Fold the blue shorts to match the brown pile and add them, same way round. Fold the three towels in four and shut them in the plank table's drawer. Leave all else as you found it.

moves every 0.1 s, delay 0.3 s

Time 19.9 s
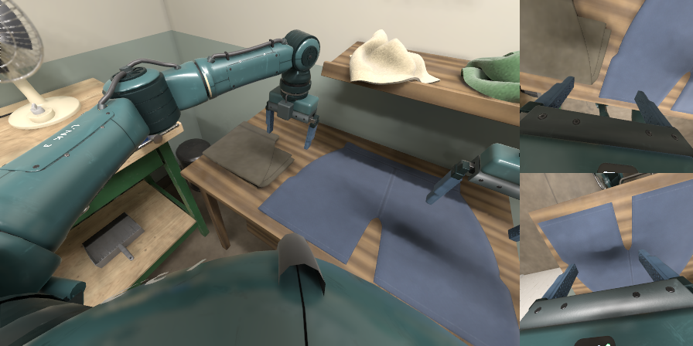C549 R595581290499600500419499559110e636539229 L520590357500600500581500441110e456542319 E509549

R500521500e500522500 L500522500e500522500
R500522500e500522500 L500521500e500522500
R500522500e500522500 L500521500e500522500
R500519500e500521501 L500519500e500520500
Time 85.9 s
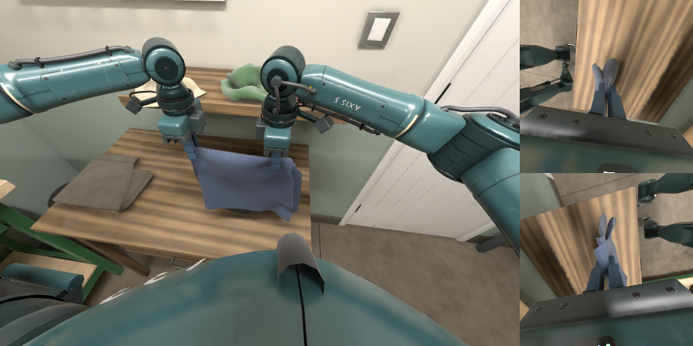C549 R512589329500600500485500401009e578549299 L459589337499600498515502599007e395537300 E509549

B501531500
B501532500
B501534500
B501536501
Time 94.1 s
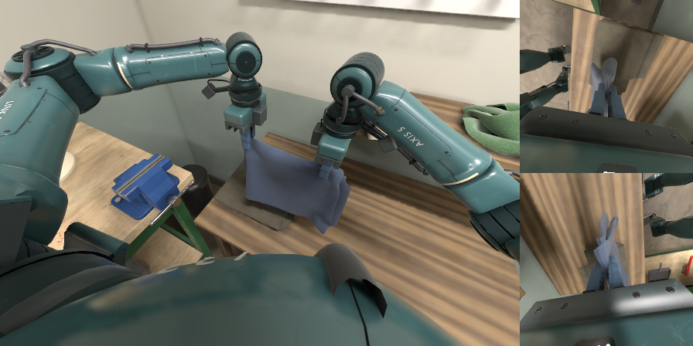C549 R538589324505600504454506412009e589564280 L491589349501600503547497588007e419538324 E520549

R479501525506500495500e478484512 L479500526505500497500
R482500525507500495500 L482501526505500497500
R486500525507500495500 L485501526506500497500
R491501524507500494500 L490501524506500497500
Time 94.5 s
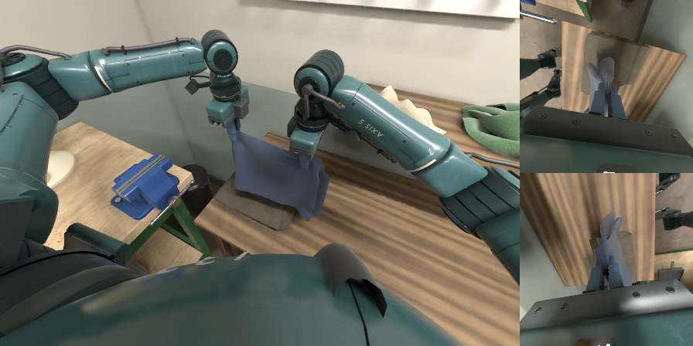C549 R529590334511599512454516412009e579559285 L481589359505599509547489588007e412538320 E520549

R495501524507500494500 L496501523506500497500
R500501523508499494500 L501501522506500497500
R504502522508499493500 L505501521506501497500
R508502523509499492500 L508502522506500497500
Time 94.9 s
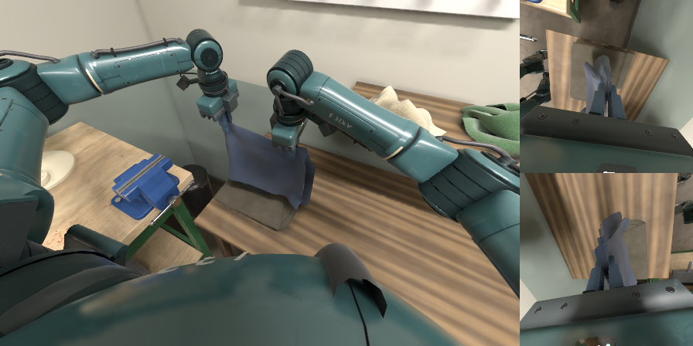C549 R524590344519596521456528415009e571555288 L477590369509598517546481587007e409540319 E520549

R509502525509499492500 L511503525506500496500
R511503527508498493500 L512503528507500496500e512501507
R512503529508498493500 L513502529507500497500e514499508
R513503529508499493500 L514502529506500497500
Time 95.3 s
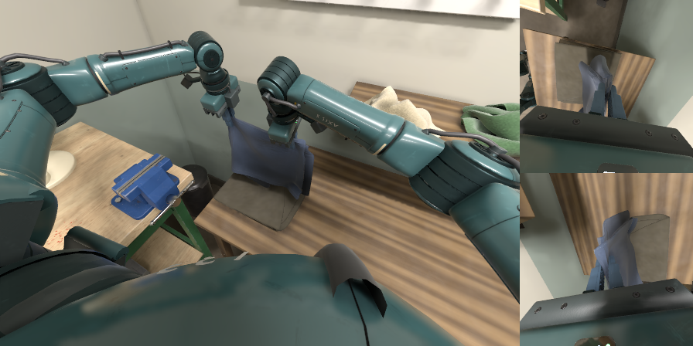C549 R526591354529590533461542418009e568553289 L480592379513596525545472585007e412541321 E520549

R514503529508499493500 L515503530506500497500
R514504530508498493500 L515503530506500497500
R514504529507498493500 L515503529505500497500
R514503527506499494500 L514503527505500497500
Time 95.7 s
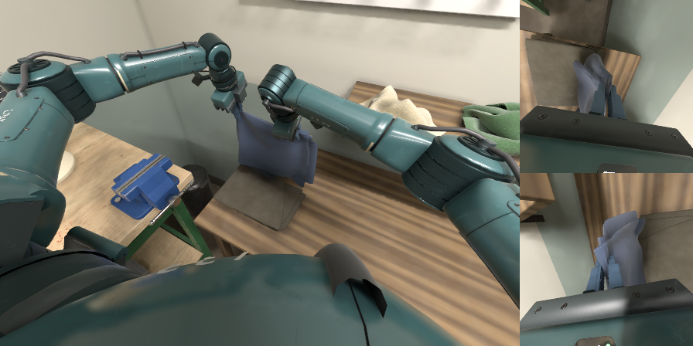C549 R532592367536583543467555423009e564551290 L485593392517593532544463582007e420542324 E520549

R513503526506499495500 L514503526505500497500
R512503524506499495500 L513502524505500498500
R510503520505499496500 L511502521504500498500
R506502511503499497500 L506501513
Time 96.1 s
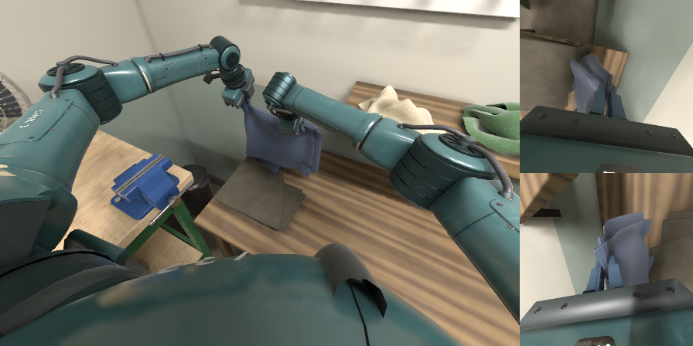C549 R538594379543575551474564428009e559551290 L491594403521590538543456579007e429544327 E520549

R503500503
R500499500
hold
L500499500
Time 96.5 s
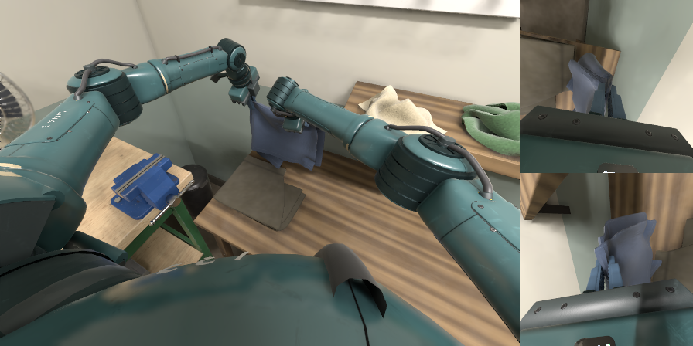C549 R541595384545570555478568430009e555552290 L494595409522588541542453578007e435545329 E520549

hold
hold
hold
hold
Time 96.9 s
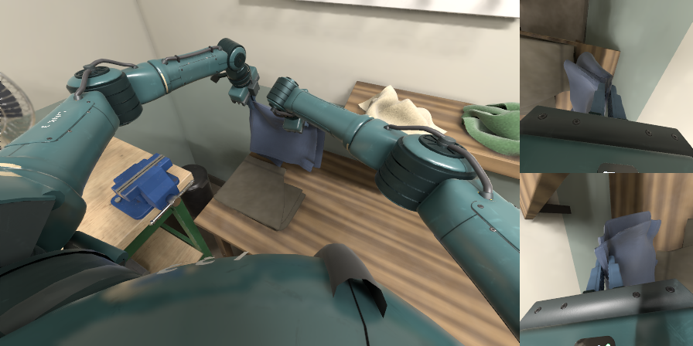C549 R541595384545571555478568430009e555552290 L494595409522588541542453578007e435545329 E520549

hold
hold
hold
hold
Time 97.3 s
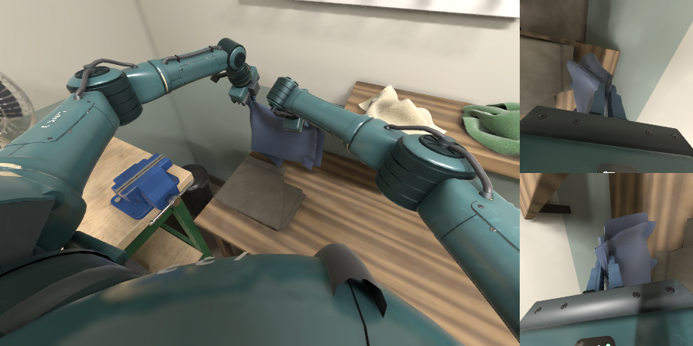C549 R541595384545571555478568430009e555552290 L494595409522588541542453578007e435545329 E520549

hold
hold
hold
hold
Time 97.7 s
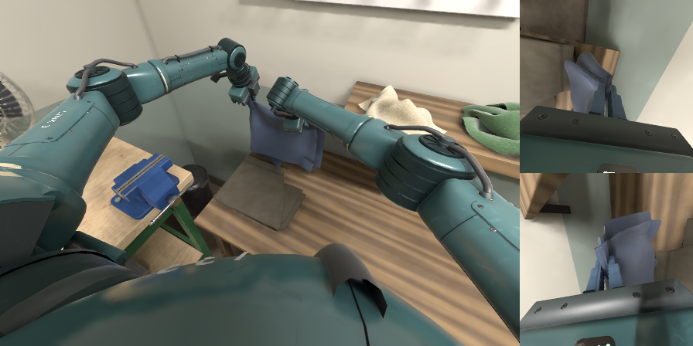C549 R541595384545571555478568430009e555552290 L494595409522588541542453578007e435545329 E520549

hold
hold
hold
hold
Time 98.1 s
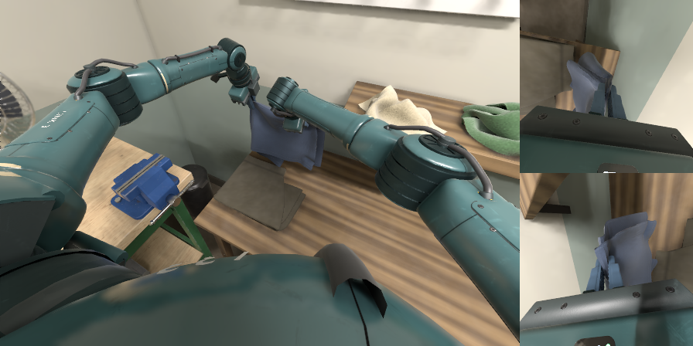C549 R541595384545571555478568430009e555552290 L494595409522588541542453578007e435545329 E520549

hold
hold
hold
hold
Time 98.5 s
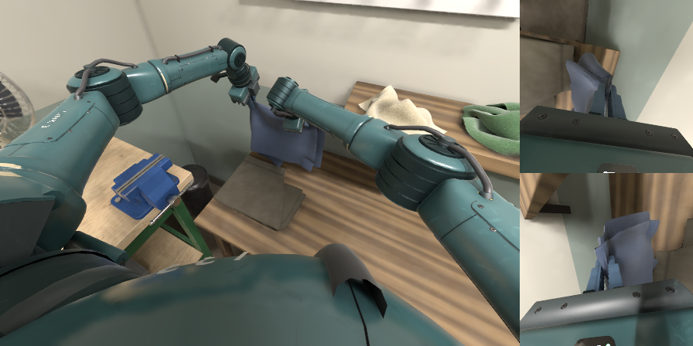C549 R541595384545571555478568430009e555552290 L494595409522588541542453578007e435545329 E520549

hold
hold
hold
hold
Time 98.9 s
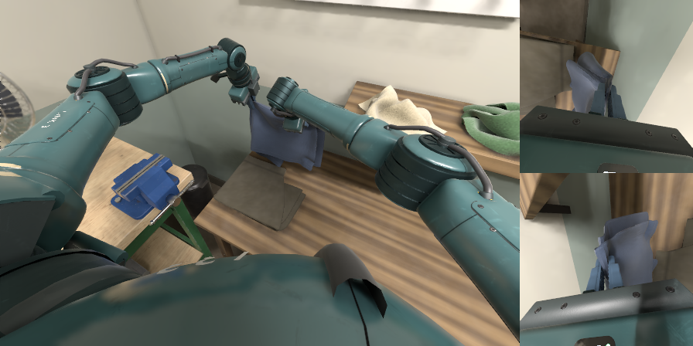C549 R541595384545571555478568430009e555552290 L494595409522588541542453578007e435545329 E520549

hold
hold
hold
hold
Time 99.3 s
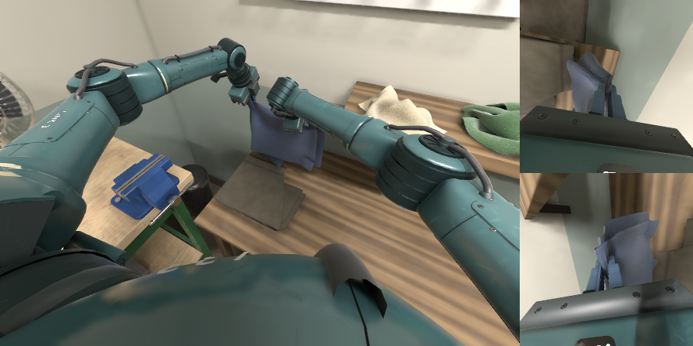C549 R541595384545571555478568430009e555552290 L494595409522588541542453578007e435545329 E520549

hold
hold
hold
hold
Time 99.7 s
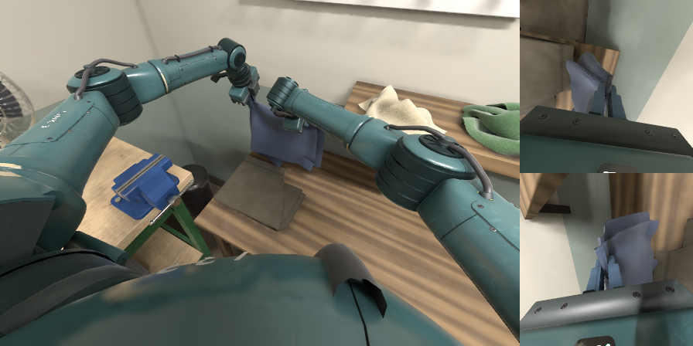C549 R541595384545571555478568430009e555552290 L494595409522588541542453578007e435545329 E520549

hold
hold
R505500508501500499500 L506499508502500499500
R509501516503500499500 L510500516503500498500
R509501515504500499500 L510501516504500498500
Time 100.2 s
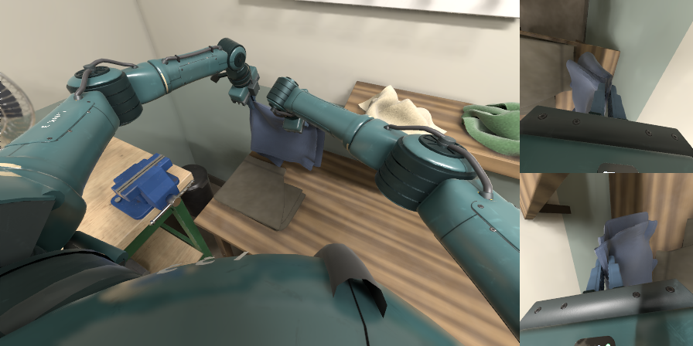C549 R541595384545571555478568430009e555552290 L494595409522588541542453578007e435545329 E520549

R506502509503500498500 L507502510504500498500e507500501
R501506501 L502504502
R497509495 L498508496
R496510491 L495511492
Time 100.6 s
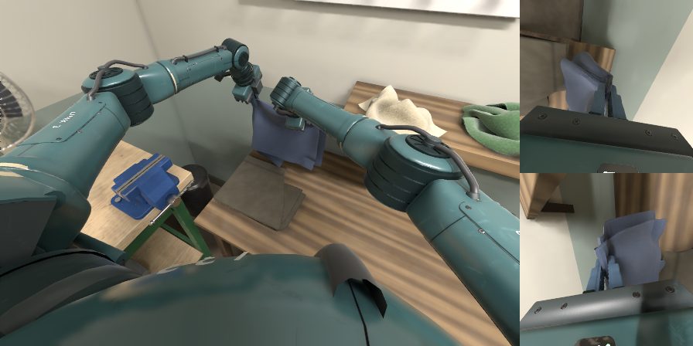C549 R544595389546568557478571433009e549552290 L497595414524586544541450576007e440546329 E520549

R495509489500500501500 L494510489
R494506487500500502500 L492505487499500500500
R492504486499500503500 L492503486
R492502486498501503500 L493502486499500500500
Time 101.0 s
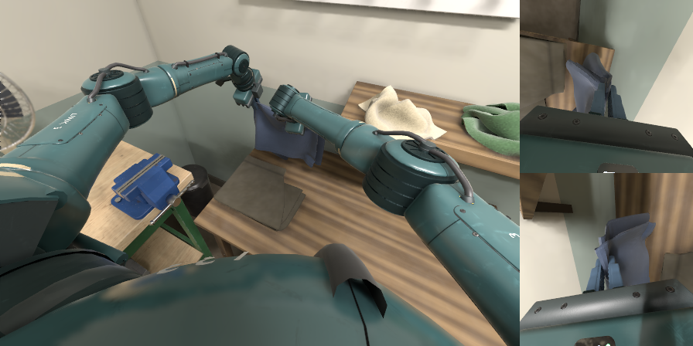C549 R543599387546567558479572433009e553554290 L497599413524586545541449575007e436548329 E520549

R492502485 L492503486499500500500
R492503485499501502500 L492504485498500501500
R493504486499500503500 L492504485498500501500
R493505487498500504500 L493505486498500501500
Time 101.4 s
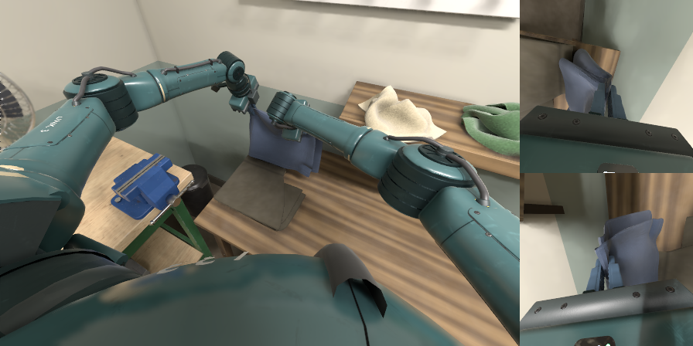C549 R540601382544570556476570432009e559556290 L494601407524587544541450576007e429548327 E520549

R493507486498501504500 L492506487498500501500e491498498
R492508486498501504500 L493507487497500501500
R493507487498501504500 L493506487497500501500
R494508487498500504500 L493508487497500502500
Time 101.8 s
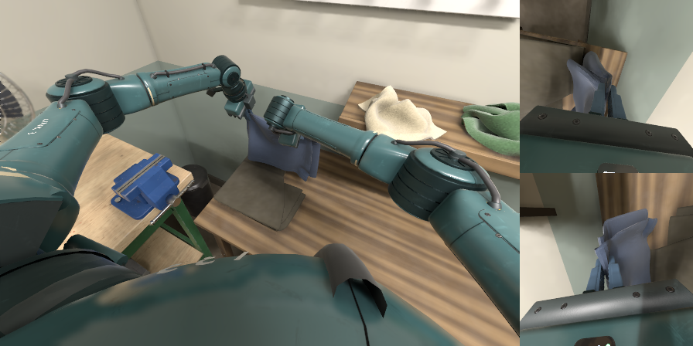C549 R536603376541573555473567431009e563557289 L490603401522588541542453578007e424548326 E520549

R493508488499500504500 L493508487497500502500
R494509488499500504500 L493509488497500502500
R494508488498501503500 L494509488497500501500
R494509488498501503500 L494510489497500501500
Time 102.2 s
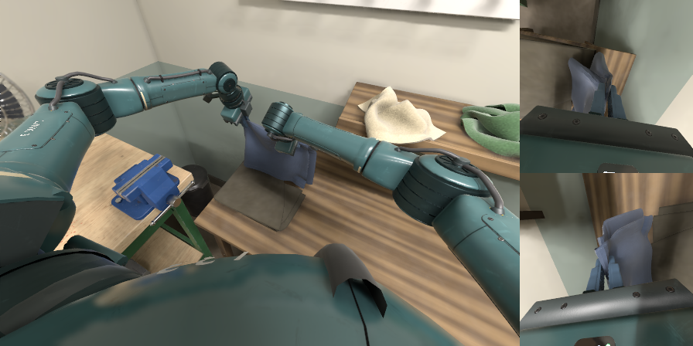C549 R534607370537577553469563429009e566560288 L487607395520591537543458580007e421549324 E520549

R494510489499500504500 L493510489497500502500
R494511489499500504500e505513496 L494511489497500502500
R494511489498500504500e503517495 L495511489497500502500e496500498
R494512489498500503500e501518494 L494512489497500501500
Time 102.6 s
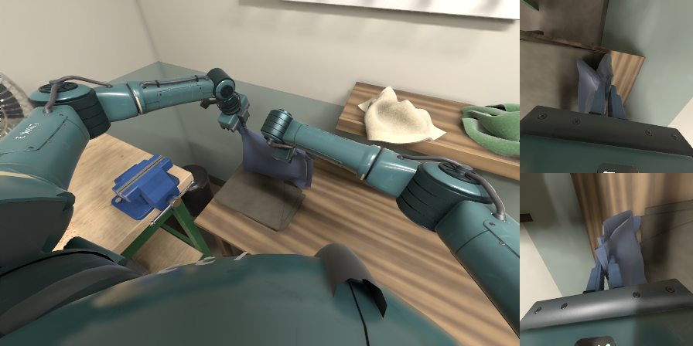C549 R531611365533580551465560428009e568563287 L485611391518593533544462582007e419550323 E520549

R494511490499500503500e501516493 L494510490497500501500
R494511490499500504500e502515493 L494512489497500502500
R494511490499500504500e501514494 L495512490497500502500
R495512490498501502500e499513494 L494512490497500502500
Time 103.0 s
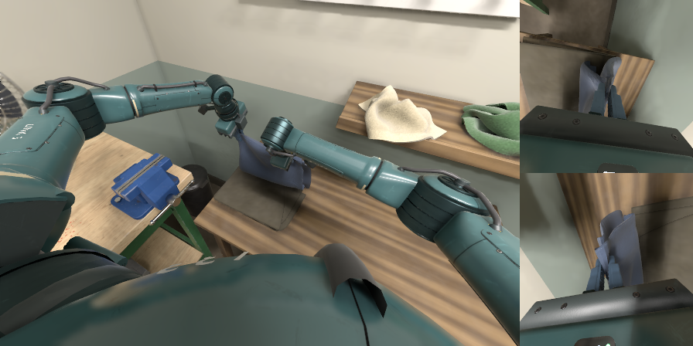C549 R528615361529582549462557427009e569569284 L482615386516594529545467583007e417550322 E520549

R494511490498500501500e497512495 L494511490497500501500
R494511490498500501500e497512494 L495512490497500501500
R495511490e498512494 L495512490497500501500
R495512490499500501500e498511494 L495512490498500502500
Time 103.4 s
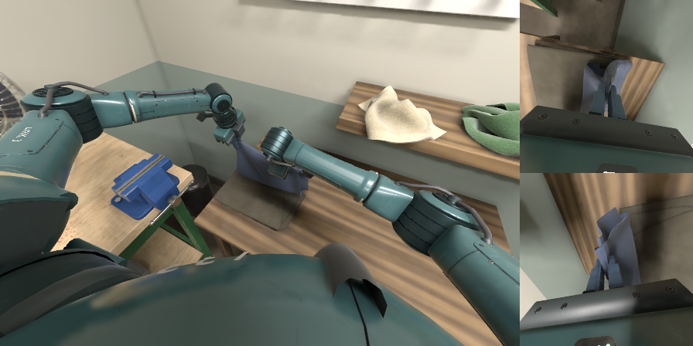C549 R526620356526584547459554426009e569575282 L480620382513596525545472584007e416551322 E520549

R494512490498500501500e498510494 L494512490498500502500
R494512491498500501500e497510494 L495511491497500501500
R494512491498500501500e497510494 L495512491497500501500
R495512491498500501500e498510494 L495512491498500501500
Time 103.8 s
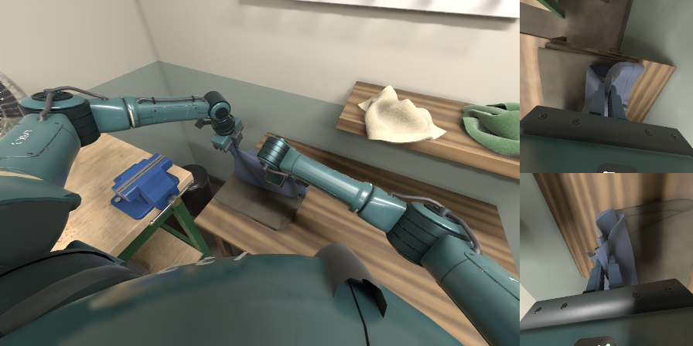C549 R524626352525586545459552425009e568580280 L478626378511597522546475585007e415553321 E520549

R495512491498500501500e498510493 L495512490498500501500
R495512491498500501500e497510493 L495513490497500502500
R495511492499500501500 L495512492497500502500
R497508495499500501500 L497508495
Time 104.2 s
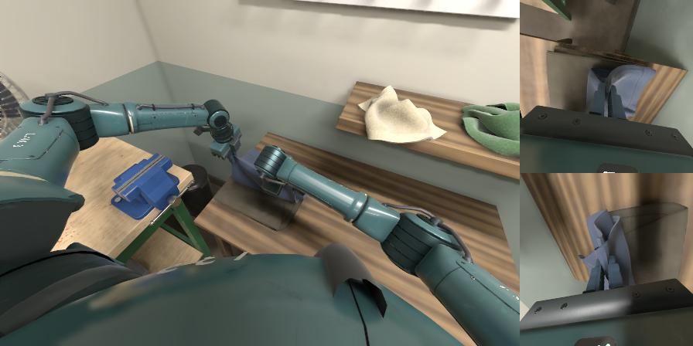C549 R522631348523587543458549423009e566584277 L476630374510598518546479586007e413554320 E520549

hold
hold
hold
hold
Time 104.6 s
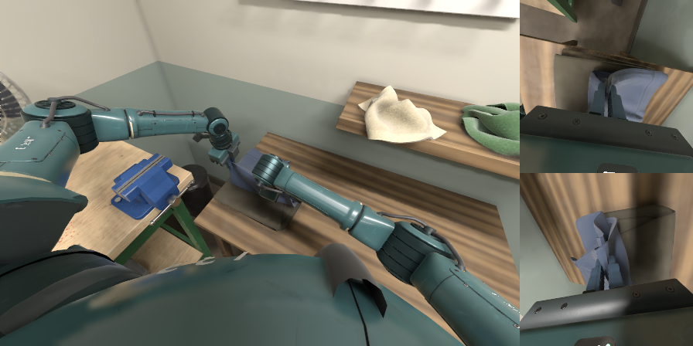C549 R520635346522588541458547422009e565586276 L474635371508598516547482587007e413555320 E520549

R499503496 L498503497499500501500
R498506493499500501500 L496506493498500502500
R496509490498500501500 L495509489497500503500
R495510489497500502500 L494510488497500504500
R494511488497500502500 L493512488497500504500
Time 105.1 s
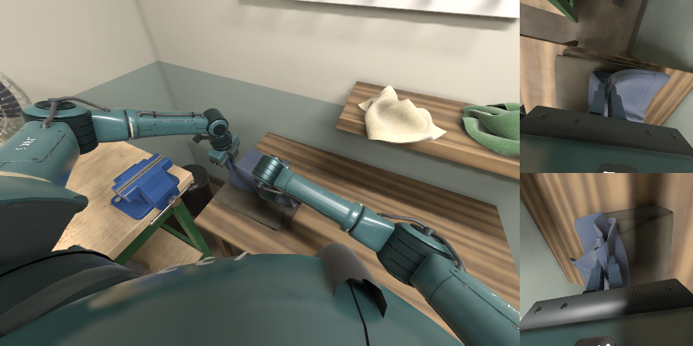C549 R519636344522589541458546422009e566587275 L473636370507599514547484587007e413556320 E520549

R494512487497500502500 L493513487496500504500
R493512487497500501500 L492513486496500505500
R493513486496500501500 L492513486496500505500
R493513487496500502500 L493512487497500505500
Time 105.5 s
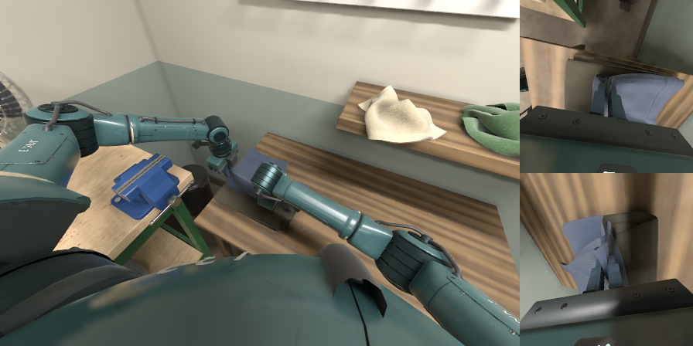C549 R517641339520591537456542420009e565590273 L471641364502599510547490588007e413557319 E520549

R493513487496500503500 L493512487498500506500
R493512488496500502500 L493512488498500507500
R494511488496500502500 L494511489498499506500
R495509490497500502500 L495509490498499505500
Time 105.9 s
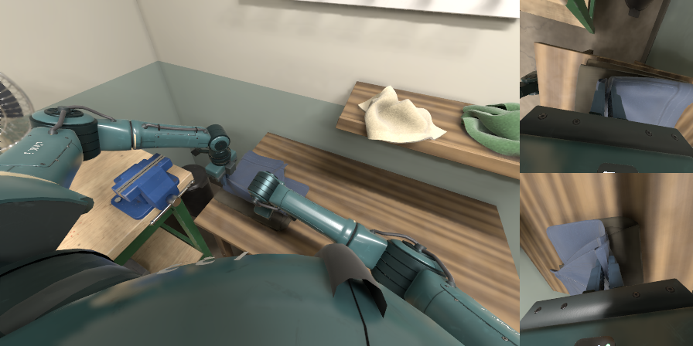C549 R514646334517593532455536418009e563594270 L468646359494600506548497588007e414559319 E520549

R496507492497500502500 L495508491498500504500
R497505495
L498504497499500502500
hold
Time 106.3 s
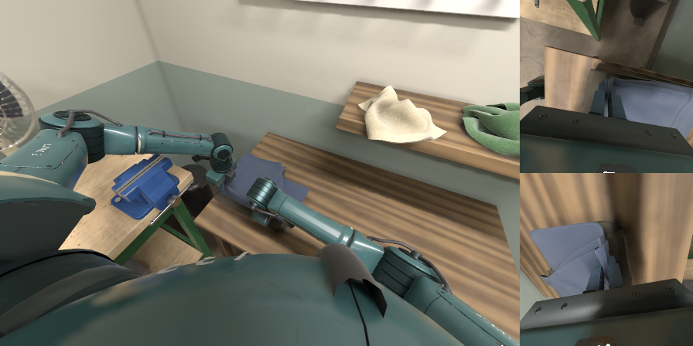C549 R512650330515595528455532417009e562596268 L466650355488599504547502588008e415561319 E520549

hold
R498498497500500500515 L498499497499500500517
R497495494500500500529 L497496496499500500530
R497494493 L498493498
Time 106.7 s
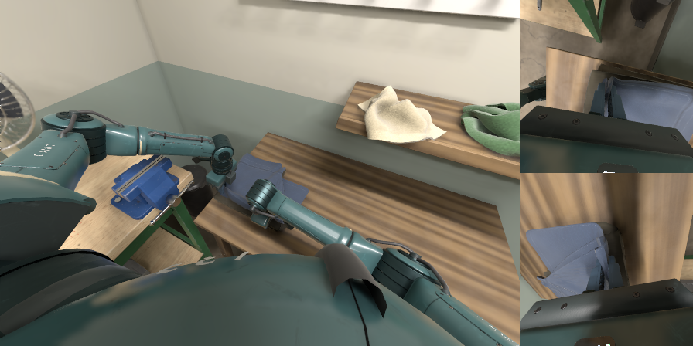C549 R512651329515595527455531416009e562596268 L465650355486599504547503588008e415561320 E520549

R499493494500501500524 L501490500500500500524
R500492495 L502490500
R500492495500500500510 L502491499500500500510e500493502
R501491496 L502491499
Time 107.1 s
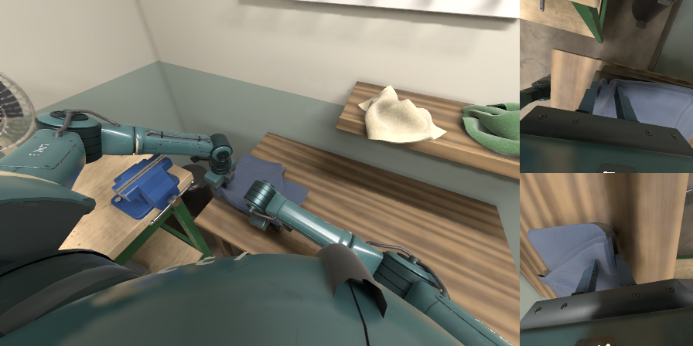C549 R511648327515595528454531417041e562598266 L465647354487599504547503588040e414560319 E520549

R502491497 L503491499
R502491499 L502491499
R501491499 L502491499
R501491499 L502491500
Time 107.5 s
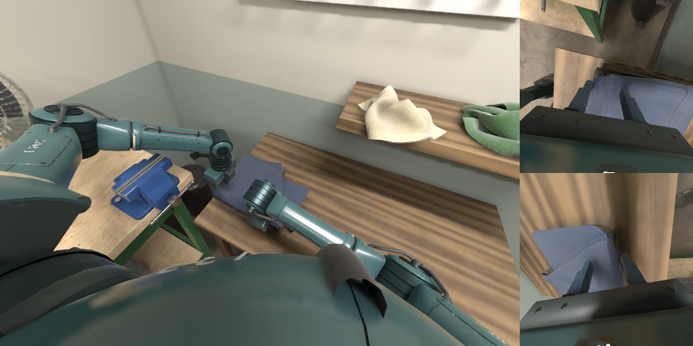C549 R511645325515595528454531417051e563598266 L466643353487599504547503588050e413557319 E520549

R501491498500500500503 L503491500500500500504
R502491498 L502491500
R502491499500500500503 L502491500500500500505
R502490499 L502491500
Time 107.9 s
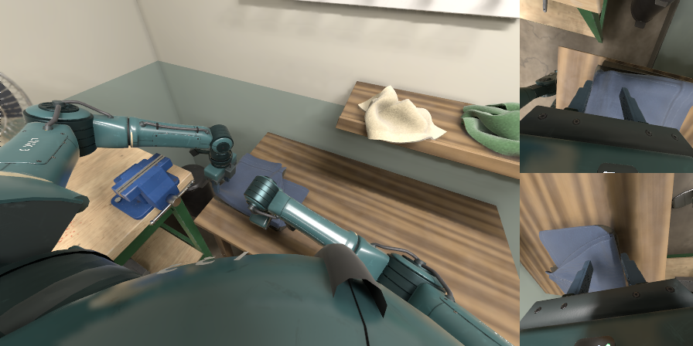C549 R512641324515595528455531417052e564598266 L467640353487599504547503588050e413556320 E520549

R502491499 L502492500
R501494500 L501495500
hold
hold
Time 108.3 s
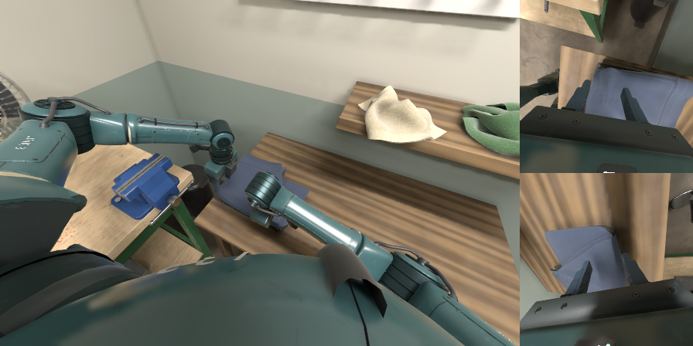C549 R512637324514595528455531417055e565597266 L468636353487599504547503588055e413555320 E520549

hold
R511496496497496501500 L505495499499503499500
R523491491495492502503 L510489498498507497503
R533488488493490502500e532501491 L515484497498509496500
R537487486492489502500 L516483495498510496500
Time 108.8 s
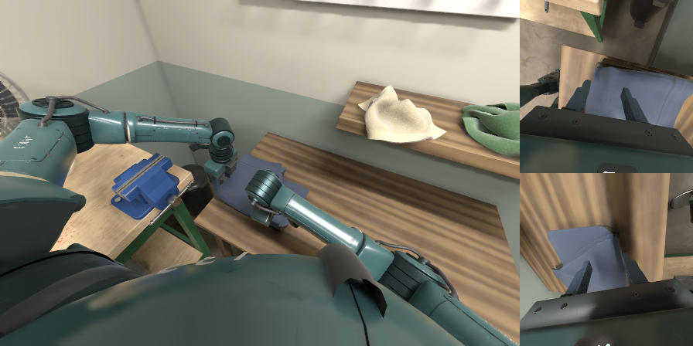C549 R513636324514595527455531416055e566597266 L468635353487599504547503588055e413554320 E520549

R540487484491487503500 L519481493498511495500
R543485482492486503500 L521480492498511494500
R546484480493485502500e546486485 L523481490498512495500
R548484478495485500503e550479484 L524481489498514497500
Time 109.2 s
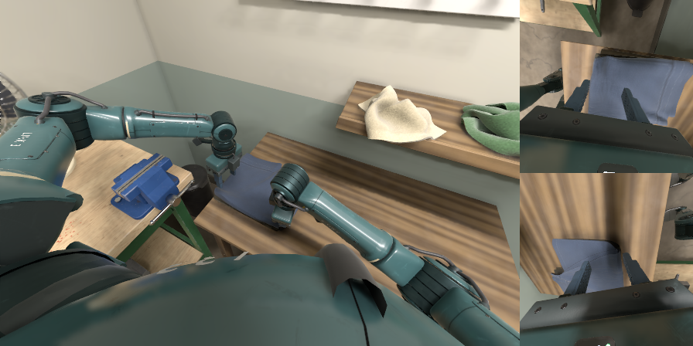C549 R527631318507598519468520408058e581596262 L474629351493600502559503581058e413552320 E520549

R549484477496484499500e550477481 L525481486499515498500
R549485476496484499500e550472478 L526481484499515499500e515492508
R549484476495484500500e546470474 L527481484500515500500
R549484476495485500503 L527482484500514501500
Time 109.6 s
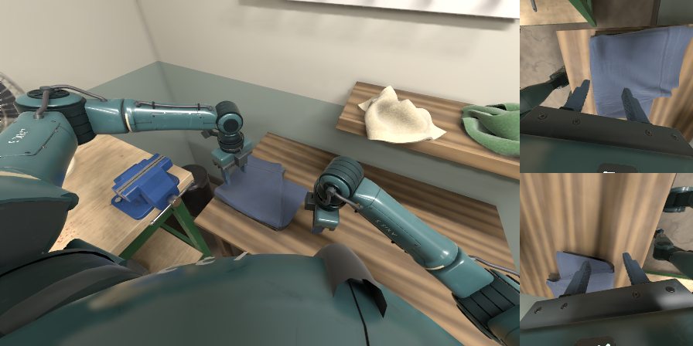C549 R546624309502599512489512401058e602589255 L484621347499600500573501568058e416550322 E520549

R547486477496485500500 L528484482500514500500
R544487478496486499500 L528485481500514500500
R541487479496487499500 L527486482500513500500
R538488480497487500500 L525488483500511500500
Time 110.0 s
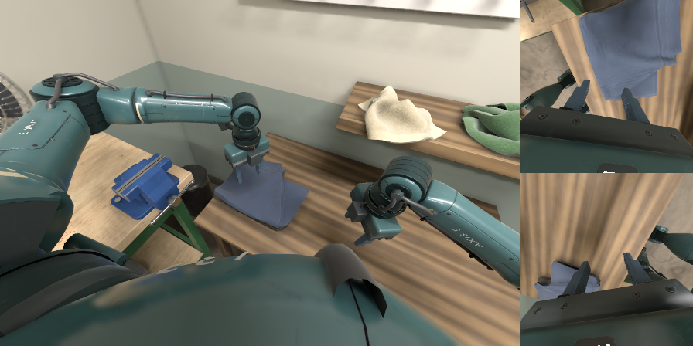C549 R567617299500600506512506401061e619578242 L495613340499600500586501551058e424547326 E520549

R534490482497489500500 L522490484499510500500
R528492485498491500500 L519492485499508500500
R517495491499495500500 L511495491500505500500
L504498497
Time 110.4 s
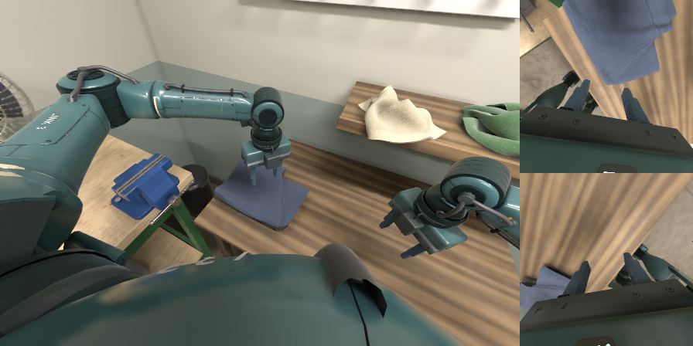C549 R584612290500600502531502405061e628569229 L507607333499600500594501534058e434546329 E520549

hold
hold
hold
hold
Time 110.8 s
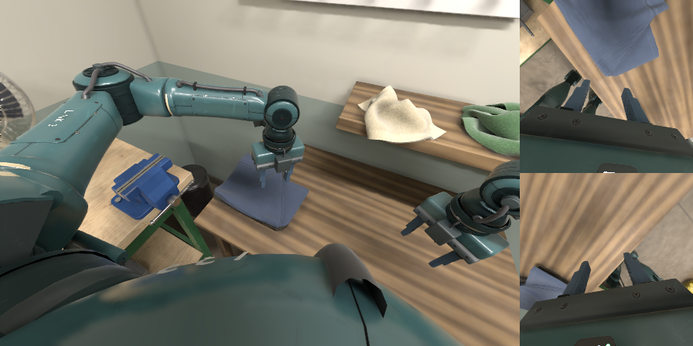C549 R590610287500600500537500407061e629567225 L511605330499600500596501528058e437545329 E520549

E492497
E470491
E437481
E403472
E379464
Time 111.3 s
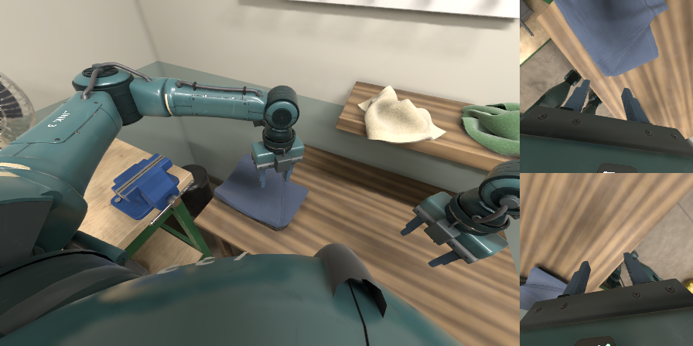C549 R587610290500600500540500408061e629567229 L507606330499600500595501532058e433546327 E518548

E369462
E376464
E399470
E434480
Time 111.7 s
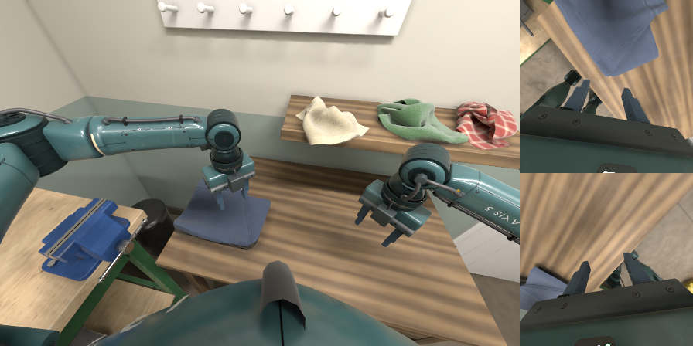C542 R559613316500600500571500429061e620570275 L469608324499600500576501565058e402548294 E496542

hold
hold
hold
hold
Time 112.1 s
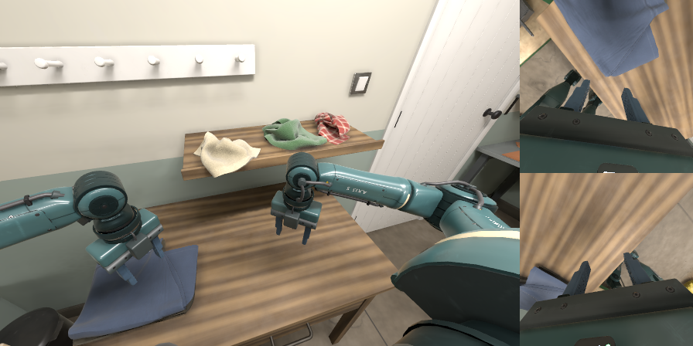C535 R518615331500600500593500464061e591572318 L433611302500600499544501590058e383551247 E473535

hold
hold
R500493500501498499500 L499495500500504500500
R500485501502495499500 L498490500500508500500e498491498
R500480501502494499500 L497487500500511500500
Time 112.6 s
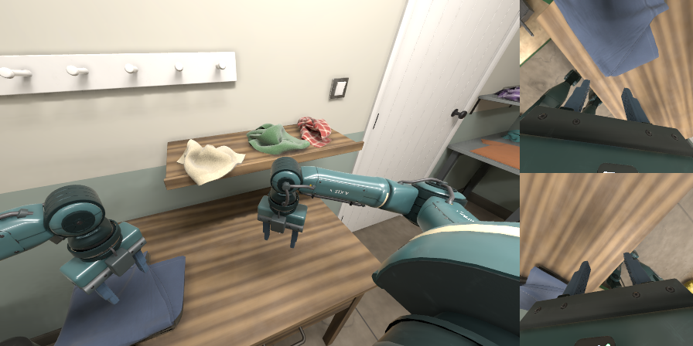C535 R515615331500600500594500466061e588573320 L431611300500600499542501591058e383551244 E471534

R500479501502494500500 L497487500500512500500
R500478502503493500500e499486505 L497486501500513499500
R500477503503492499500e499481507 L496485502500514499500
R500476503503492499500e499479507 L496484503501515500500
